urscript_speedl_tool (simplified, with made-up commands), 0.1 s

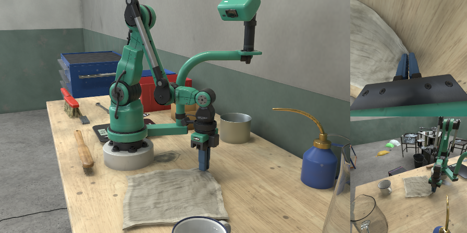R 72 378 770, 0 100 0, 58 0 81, 3. Camera 410, 0 30 95, 100 1 0

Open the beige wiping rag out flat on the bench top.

speedl(in_tool([0.000, 0.000, 0.000, 0.00, 0.00, 0.00]), a=5)
rq_move(204)
